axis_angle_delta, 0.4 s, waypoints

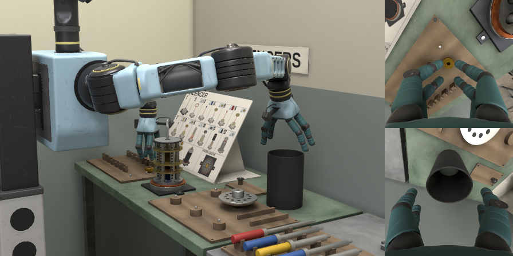R 608 -205 179, 28 11 -95, -34 94 0, 112, tips 18 -66 131, 19 66 131, -19 66 131, -19 -66 131. L 414 285 63, 0 0 -100, -73 -68 0, 19, tips 19 18 131, 19 -18 131, -19 -18 131, -19 18 131. Base. Camera -391 -1379 502, 50 85 -18, 86 -51 0

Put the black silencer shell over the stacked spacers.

right position: -0.4 0.1 -4.4; rotation: 0.00 0.11 -0.99 0.5; thumb: 0.0 0.0 0.0; index: 0.0 0.0 0.0; middle: 0.0 0.0 0.0; ring: 0.0 0.0 0.0
left rotation: -0.99 0.11 0.00 0.1; gripper: 1.9; thumb: 0.0 0.1 0.0; index: 0.0 0.0 0.0; middle: 0.0 -0.1 0.0; ring: 0.0 -0.1 0.0
base: 0.0 0.0 0.0
